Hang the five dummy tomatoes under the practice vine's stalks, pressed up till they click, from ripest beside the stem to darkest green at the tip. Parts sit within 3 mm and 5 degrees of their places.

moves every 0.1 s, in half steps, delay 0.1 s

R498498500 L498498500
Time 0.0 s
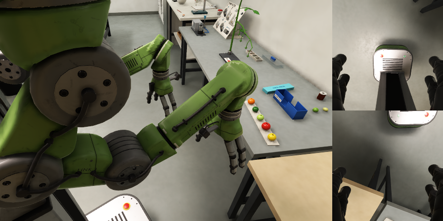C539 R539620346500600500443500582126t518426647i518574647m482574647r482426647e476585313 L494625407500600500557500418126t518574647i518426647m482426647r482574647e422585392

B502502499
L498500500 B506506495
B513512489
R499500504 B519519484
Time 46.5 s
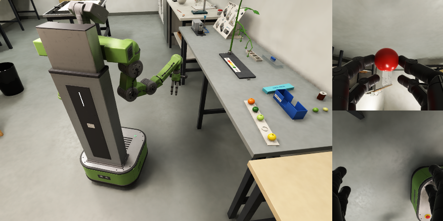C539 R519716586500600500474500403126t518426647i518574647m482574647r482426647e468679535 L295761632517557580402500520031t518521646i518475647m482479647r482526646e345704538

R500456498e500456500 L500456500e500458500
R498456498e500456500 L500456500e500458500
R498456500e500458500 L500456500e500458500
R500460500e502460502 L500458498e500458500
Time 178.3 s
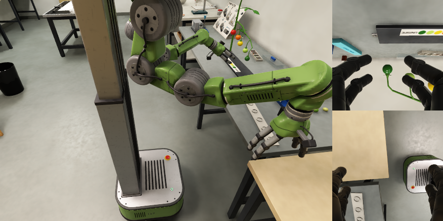C539 R585621346500600500400500494126t518426647i518574647m482574647r482426647e519583379 L604633546581557511489497599051t518534647i518467646m482466647r482534647e489604496

hold
hold
hold
hold
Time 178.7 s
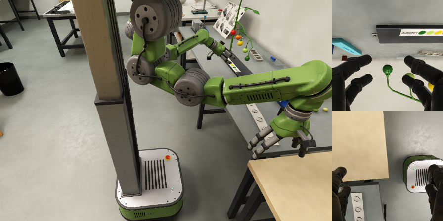C539 R585621346500600500400500494126t518426647i518574647m482574647r482426647e519583379 L604633546581557511489497599051t518534647i518467646m482466647r482534647e489604496

done
